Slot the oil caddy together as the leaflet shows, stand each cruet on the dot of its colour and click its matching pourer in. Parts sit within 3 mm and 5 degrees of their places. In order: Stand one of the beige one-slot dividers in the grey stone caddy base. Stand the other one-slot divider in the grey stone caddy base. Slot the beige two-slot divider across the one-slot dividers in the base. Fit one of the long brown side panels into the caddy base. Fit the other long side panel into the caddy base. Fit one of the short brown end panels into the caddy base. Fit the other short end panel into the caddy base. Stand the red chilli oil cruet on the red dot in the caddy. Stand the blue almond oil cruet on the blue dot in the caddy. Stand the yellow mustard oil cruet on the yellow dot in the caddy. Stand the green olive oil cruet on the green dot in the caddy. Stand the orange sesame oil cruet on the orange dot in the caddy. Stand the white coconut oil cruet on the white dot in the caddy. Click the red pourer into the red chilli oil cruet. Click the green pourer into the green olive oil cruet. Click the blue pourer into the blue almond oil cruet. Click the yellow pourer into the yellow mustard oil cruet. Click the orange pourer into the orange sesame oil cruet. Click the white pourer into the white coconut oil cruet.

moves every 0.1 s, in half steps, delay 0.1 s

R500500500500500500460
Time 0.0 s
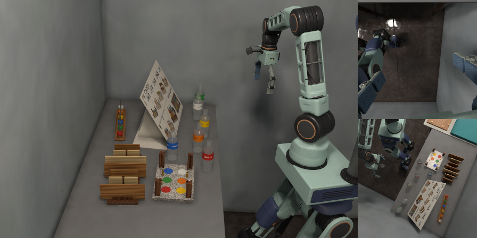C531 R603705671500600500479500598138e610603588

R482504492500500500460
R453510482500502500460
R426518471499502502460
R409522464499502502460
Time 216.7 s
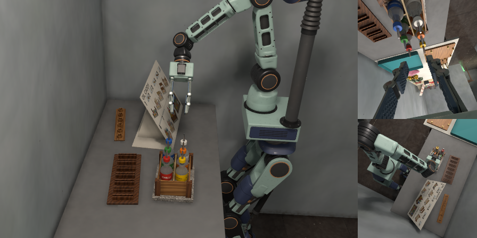C531 R507699604496570429600500494042e583600658

done
